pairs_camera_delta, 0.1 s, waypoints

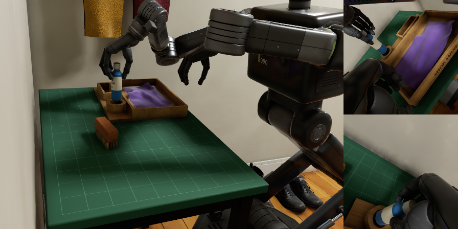R -175 -126 1018, -9 92 39, -97 0 -23, 26, tips 15 26 124, 22 66 125, 3 67 125, -12 61 121, -28 63 110. L 73 -115 1081, -9 92 39, 100 8 3, 32, tips 15 -23 124, 21 -70 126, 4 -70 125, -13 -71 122, -28 -72 110. Base. Camera 431, 9 -92 -39

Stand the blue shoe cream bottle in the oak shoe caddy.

R: position x=-3 y=+29 z=+12 rotation rx=+0.0 ry=+0.0 rz=+0.1 grip=-24 thumb thumb_x=+1 thumb_y=+16 thumb_z=-4 index index_x=-1 index_y=-9 index_z=-3 middle middle_x=+0 middle_y=-6 middle_z=-2 ring ring_x=+0 ring_y=+0 ring_z=+0 little little_x=+0 little_y=-1 little_z=+0 | L: position x=-1 y=+1 z=-1 rotation rx=-0.5 ry=+0.0 rz=+0.4 grip=+1 thumb thumb_x=+0 thumb_y=+0 thumb_z=+0 little little_x=+0 little_y=+0 little_z=+0 | base forward=+0 left=+0 turn_left=+0.0
